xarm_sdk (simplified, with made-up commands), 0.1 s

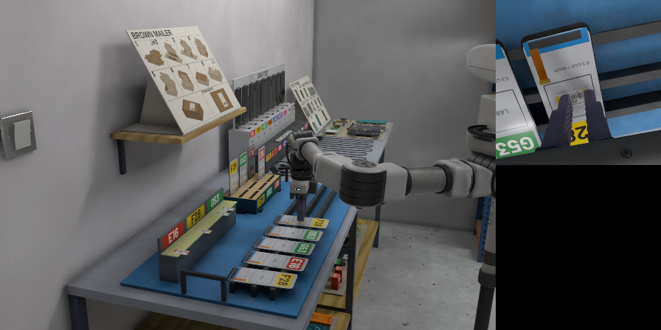R 651 -270 57, -3 -8 -100, -35 -93 9, 16. Camera 893 1137 632, -6 -96 -28, -100 6 -1
arm.set_servo_cartesian([650.6, -269.9, 57.3, 175.1, -0.1, -20.6])
arm.set_gripper_position(124)

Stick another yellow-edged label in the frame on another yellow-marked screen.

arm.set_servo_cartesian([653.1, -263.5, 51.3, 179.5, 0.0, -20.6])
